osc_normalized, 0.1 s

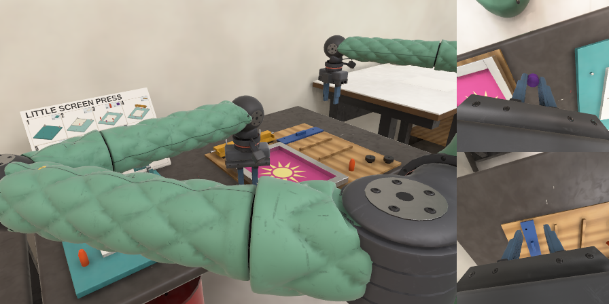R 884 -441 889, 0 0 -100, -100 -8 0, 44. L 561 149 841, 0 0 -100, 42 91 0, 23. Base. Camera -90 522 1322, 80 -40 -45, -46 -88 -5

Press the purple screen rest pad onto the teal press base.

[0.000, 0.000, 0.000, 0.000, 0.000, 0.000, 0.21, 0.001, 0.145, 0.001, 0.000, 0.000, 0.000, 1.00, 0.000, 0.000, 0.000]
